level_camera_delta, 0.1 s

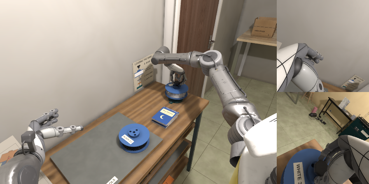R 246 598 1042, 0 100 -1, 94 0 -35, 39, tips 14 21 134, 26 76 135, 7 77 135, -11 46 60. L -247 365 418, 52 26 81, 84 0 -54, 104, tips 9 10 133, 25 -112 135, 7 -113 135, -11 -113 131. Base. Camera 1599, -2 54 84, 100 4 0

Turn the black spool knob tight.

R501501500500470500501t500501500i500502500m500500500r500500500 L500500500500500500500 B500500500
